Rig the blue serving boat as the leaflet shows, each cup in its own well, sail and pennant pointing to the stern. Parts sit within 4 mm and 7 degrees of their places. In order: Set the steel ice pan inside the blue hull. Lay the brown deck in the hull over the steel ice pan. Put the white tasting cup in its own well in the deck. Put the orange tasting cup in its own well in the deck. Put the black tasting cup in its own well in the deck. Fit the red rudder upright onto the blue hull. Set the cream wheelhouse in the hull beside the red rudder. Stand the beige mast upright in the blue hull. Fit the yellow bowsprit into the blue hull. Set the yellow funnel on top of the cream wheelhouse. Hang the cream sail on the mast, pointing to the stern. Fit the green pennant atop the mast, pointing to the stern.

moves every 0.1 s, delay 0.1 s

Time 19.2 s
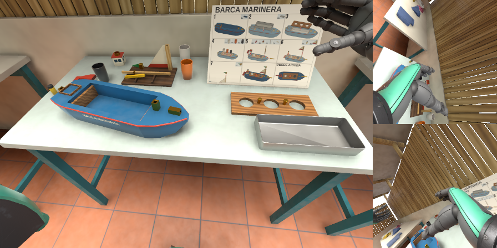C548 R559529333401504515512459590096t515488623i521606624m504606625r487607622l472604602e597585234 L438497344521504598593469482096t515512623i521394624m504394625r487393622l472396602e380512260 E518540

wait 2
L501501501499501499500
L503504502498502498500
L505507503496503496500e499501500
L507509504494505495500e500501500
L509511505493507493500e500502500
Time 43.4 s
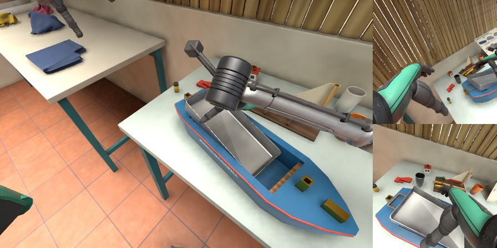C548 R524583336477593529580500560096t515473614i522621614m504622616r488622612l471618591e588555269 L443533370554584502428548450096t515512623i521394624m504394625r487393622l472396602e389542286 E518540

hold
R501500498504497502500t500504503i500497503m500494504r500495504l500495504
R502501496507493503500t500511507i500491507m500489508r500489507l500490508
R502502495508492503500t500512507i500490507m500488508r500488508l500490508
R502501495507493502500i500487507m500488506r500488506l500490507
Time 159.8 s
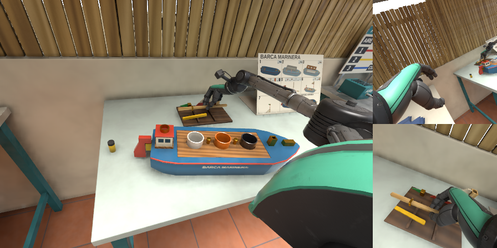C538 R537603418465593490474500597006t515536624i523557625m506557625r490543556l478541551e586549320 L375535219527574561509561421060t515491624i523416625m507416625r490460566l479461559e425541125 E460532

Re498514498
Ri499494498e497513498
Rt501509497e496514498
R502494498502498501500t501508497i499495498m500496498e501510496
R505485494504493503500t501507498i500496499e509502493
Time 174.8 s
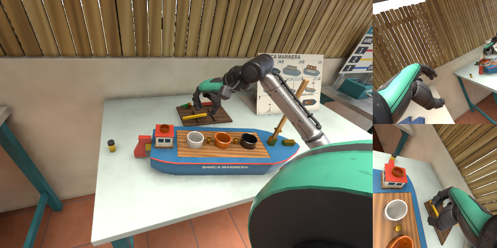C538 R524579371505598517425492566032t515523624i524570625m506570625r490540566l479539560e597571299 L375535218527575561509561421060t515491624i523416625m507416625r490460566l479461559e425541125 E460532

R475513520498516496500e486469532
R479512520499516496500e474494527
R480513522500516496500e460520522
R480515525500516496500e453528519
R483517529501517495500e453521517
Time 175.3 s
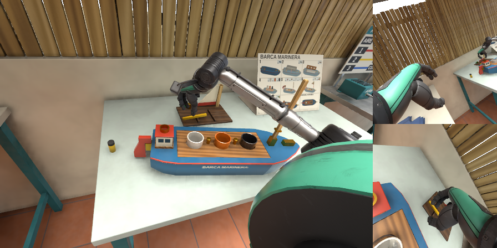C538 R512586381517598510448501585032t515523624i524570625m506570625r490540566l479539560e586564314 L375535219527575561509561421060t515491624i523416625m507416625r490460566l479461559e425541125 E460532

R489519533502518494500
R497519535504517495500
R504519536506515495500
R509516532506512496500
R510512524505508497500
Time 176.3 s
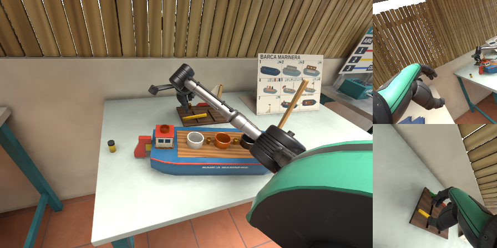C538 R512600405532595508484497599032t515523624i524570625m506570625r490540566l479539560e563571321 L375535219527574561509561421060t515491624i523416625m507416625r490460566l479461559e425541125 E460532

hold
R502507500
R504514500500501500500
R505518500
R505517500500501500500
R505516500
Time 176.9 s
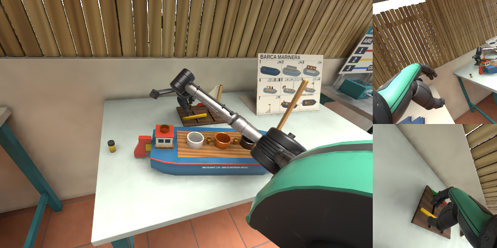C538 R513605405532595508485497599032t515523624i524570625m506570625r490540566l479539560e564573320 L375535219527574561509561421060t515491624i523416625m507416625r490460566l479461559e425541125 E460532

R505514500
R504512501
R503511501
R502507500
R501503500
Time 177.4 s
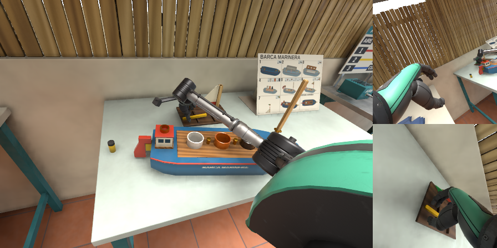C538 R516612405532594508485497599032t515523624i524570625m506570625r490540566l479539560e566575319 L375535219527574561509561421060t515491624i523416625m507416625r490460566l479461559e425541125 E460532

hold
hold
Rt500503500i500497500m500497500
Rt500509500i500492500m500492500
Rt500512500i500488500m500488500
Rt500507500i500493500m500494500
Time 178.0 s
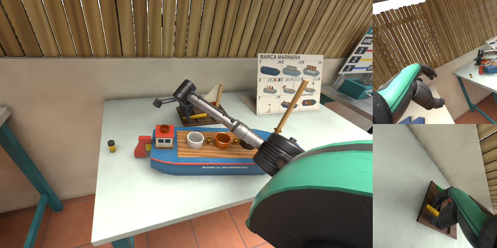C538 R516612406532594508485496599022t515528624i524566626m506565625r490540566l479539560e566575319 L375535219527574561509561421060t515491624i523416625m507416625r490460566l479461559e425541125 E460532

Rt501507498i499496498m500497498r500500499l500500499
Rt502516494i499491497m499492496r500500497l500500497
R500500500t503525490i498487496m499488495
Rt503523490i498487496m499488495r500500497l501500497
R500498500r500500497l501501497
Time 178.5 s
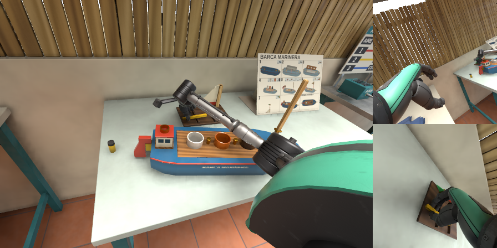C538 R516613405532594508485497599004t516539623i523558625m506558624r490540563l479539557e566575319 L375535219527574561509561421060t515491624i523416625m507416625r490460566l479461559e425541125 E460532

R500492500t502522490i498487495m500489495
R500484500r500500497l500500498
R500481500r500500497l500500498
R500483500t502521491i498488495l500500498
R500490500t502519492m499490495r500501497l500501498
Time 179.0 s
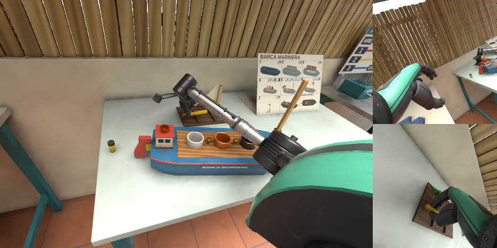C538 R516607405532595508485496599004t516539623i524558625m507558624r490540559l479540554e566574319 L375535219527574561509561421060t515491624i523416625m507416625r490460566l479461559e425541125 E460532

Ri498489496m499490496
Rt501518493i498490496l500501499
Rt501517493m499491496r500501499l500501499
hold
Rt501516494i498491497r499501499
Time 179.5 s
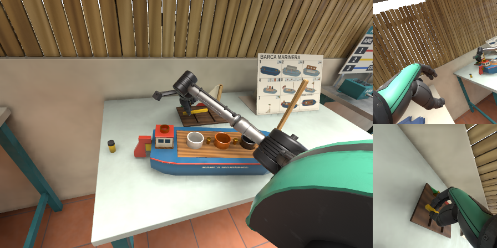C538 R516605405532594508485497599005t515538623i524558625m506558625r490541557l478541551e566573320 L375535219527574561509561421060t515491624i523416625m507416625r490460566l479461559e425541125 E460532

Rr499501499
Rm500492496
R502498500500501501500
R507490501500503503500
R514481502500507506500
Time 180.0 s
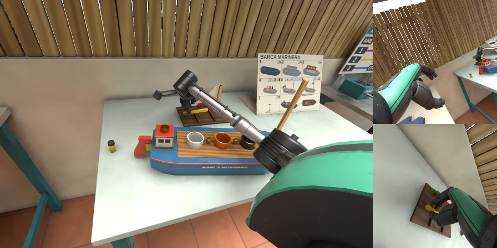C538 R516605405531595508486496599005t515538623i523558625m506558624r490542556l478542551e566573320 L375535219527574561509561421060t515491624i523416625m507416625r490460566l479461559e425541125 E460532

R520471502499510510500e514489501
R526465502499513512500
R528461503499514514500
R528461503499514514500
R529460503500514513500
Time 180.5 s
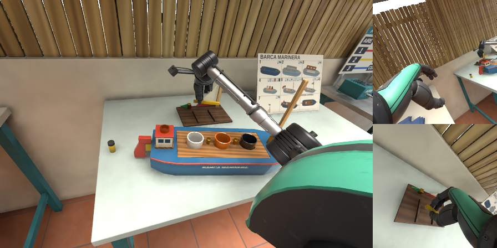C538 R527588406512599502507497600005t515538623i523558625m506558624r490542556l478542551e573568320 L375535219527574561509561421060t515491624i523416625m507416625r490460566l479461559e425541125 E460532

R528461503500514513500
R528461503499514514500
R529461503499514514500
R529461503499514513500
R528462502499514513500
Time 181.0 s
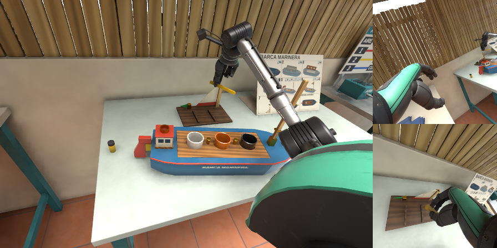C538 R542566408486599502534503594005t515538623i523558625m506558624r490542556l478542551e578561321 L375535219527574561509561421060t515491624i523416625m507416625r490460566l479461559e425541125 E460532

R528461502500514513500
R528462502500515513500
R528465501500514513500
R529469499499514514500
R530474497499514514500e508489499
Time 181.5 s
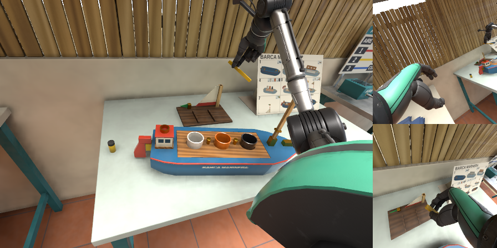C538 R554549409465594507553513584005t515538623i523557625m506558624r490542556l478542551e579556322 L375535219527574561509561421060t515491624i523416625m507416625r490460566l479461559e425541125 E460532

R531478495500514513500
R532484492500514513500
R533490490500514513500
R534495488499514513500
R533499487499514513500
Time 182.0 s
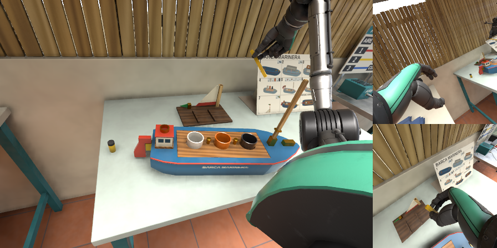C538 R570539405446582518567528568005t515538623i523557625m506558624r490542556l478542551e583554320 L375535219527574561509561421060t515491624i523416625m507416625r490460566l479461559e425541125 E460532

R532501487499514513500
R531501487500514513500
R530501487500514513500
R529502487499514513500
R527502488499514514500
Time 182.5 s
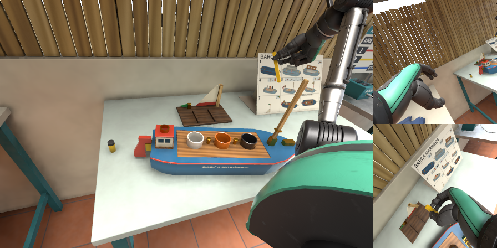C538 R586539399434567533573546551005t515538623i523557625m506558624r490542556l478542551e584560318 L375535219527574561509561421060t515491624i523416625m507416625r490460566l479461559e425541125 E460532

R526501488499514514500t502515494i498491496r500501500
R525502488499514513500e505506494
R525502488499514513500e510506490
R525505487500514513500t502517493i499490496e511508488
R525508486500514513500t502518493m499491496e508511488
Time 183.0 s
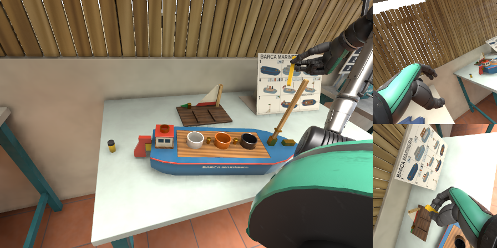C538 R599539393430550550569565532005t515538623i523557625m506558624r490543556l478542551e585564315 L375535219527574561509561421060t515491624i523416625m507416625r490460566l479461559e425541125 E460532

R524512485499514513500t502520493i498489496e506514488
R522516484499514514500e503516488
R521521483499514514500e500520487
R521525481500514513500t502518493m500491496e496523486
R520532479500514513500t501516493i499489496e495527482
